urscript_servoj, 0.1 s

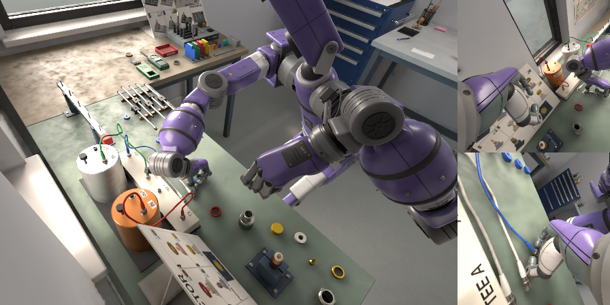R joints 120 -7 -107 41 -59 112 0, 491 30 -2, -24 26 -93, -75 -66 1, 13, tips 18 27 106, 17 67 107, 7 44 74, -10 40 66. L joints 139 74 -62 110 95 -92 34, 474 289 317, -2 -14 -99, -99 14 0, 13, tips 17 -27 106, 17 -67 107, 7 -44 74, -10 -40 66. Torso joints 280. Base. Camera 713 503 720, -38 -57 -73, -88 45 11
servoj([2.0987, -0.1201, -1.8603, 0.7075, -1.0381, 1.9554, -0.0019]) # right
rq_move(221) # right
set_thumb([0.018, 0.027, 0.106]) # right
set_index([0.017, 0.067, 0.107]) # right
set_middle([0.007, 0.044, 0.074]) # right
set_ring([-0.010, 0.040, 0.066]) # right
servoj([2.4251, 1.2829, -1.0735, 1.9252, 1.6631, -1.6004, 0.5939]) # left
rq_move(221) # left
set_thumb([0.017, -0.027, 0.106]) # left
set_index([0.017, -0.067, 0.107]) # left
set_middle([0.007, -0.044, 0.074]) # left
set_ring([-0.010, -0.040, 0.066]) # left
set_torso([0.280])
set_base([0.000, 0.000, 0.0000])

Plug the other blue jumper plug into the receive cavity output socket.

servoj([2.0972, -0.1222, -1.8626, 0.6983, -1.0416, 1.9559, -0.0092]) # right
rq_move(220) # right
set_index([0.017, 0.068, 0.107]) # right
set_middle([0.007, 0.043, 0.073]) # right
set_ring([-0.010, -0.040, 0.065]) # left
